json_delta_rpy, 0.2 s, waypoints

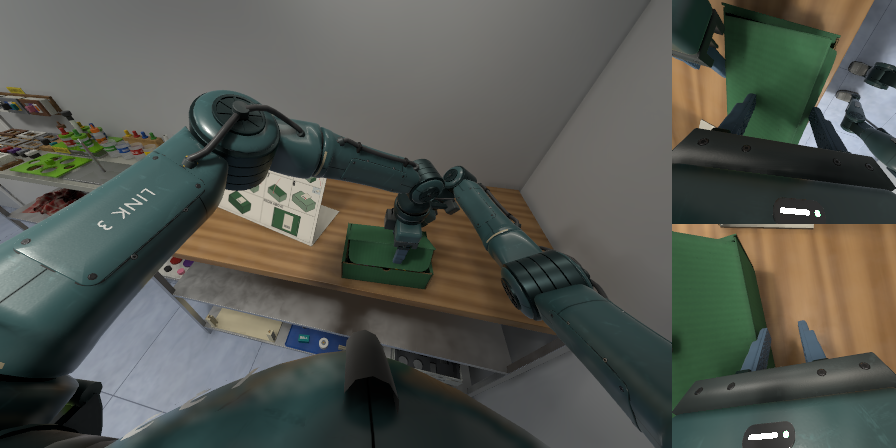R 640 -124 67, 10 57 -81, 99 -9 5, 39. L 499 -105 123, 16 0 -99, -99 5 -16, 75. Base. Head 6 44. Camera 111 9 554, 72 8 -69, 10 -99 0

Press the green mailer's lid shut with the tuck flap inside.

{"right": {"position": {"x": -0.8, "y": 0.0, "z": 0.0}, "rotation": {"roll": 0.0, "pitch": 0.2, "yaw": 0.0}}, "left": {"position": {"x": 3.9, "y": 0.4, "z": -3.0}, "rotation": {"roll": 0.0, "pitch": -0.4, "yaw": 0.1}, "grip": 0.67}}
